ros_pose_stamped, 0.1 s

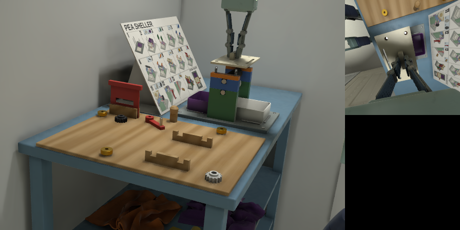R 442 -247 1067, 0 -1 -100, 100 1 0, 13. Base. Camera 116 995 1262, 36 -88 -31, -91 -40 6
pose: {position: {x: 0.4420, y: -0.2467, z: 1.0669}, orientation: {x: 0.705, y: 0.710, z: -0.003, w: 0.001}}
gripper: {position: 0.0132}
base: {forward: 0.0000, left: 0.0000, turn_left: 0.000}

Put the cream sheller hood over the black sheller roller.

pose: {position: {x: 0.4414, y: -0.2455, z: 1.0638}, orientation: {x: 0.705, y: 0.709, z: -0.003, w: 0.000}}
gripper: {position: 0.0000}
base: {forward: -0.0001, left: -0.0001, turn_left: 0.000}
